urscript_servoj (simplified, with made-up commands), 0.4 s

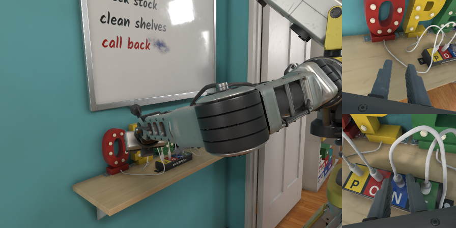R joints 76 15 -102 91 -156 54 80, 552 48 53, 71 30 -64, 38 -92 -1, 22. L joints 51 83 -65 111 90 -22 -10, 504 308 140, 72 -44 -54, -53 -85 0, 22. Torso joints 386. Camera -43 813 381, 62 -76 -17, -78 -63 -4
right: servoj([1.3306, 0.2673, -1.7831, 1.5864, -2.7172, 0.9500, 1.4048])
right: rq_move(204)
left: servoj([0.8871, 1.4490, -1.1333, 1.9384, 1.5662, -0.3769, -0.1807])
left: rq_move(204)
set_torso([0.386])

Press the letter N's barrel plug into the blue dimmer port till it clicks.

right: servoj([1.3423, 0.3243, -1.7741, 1.7158, -2.7282, 1.0207, 1.4260])
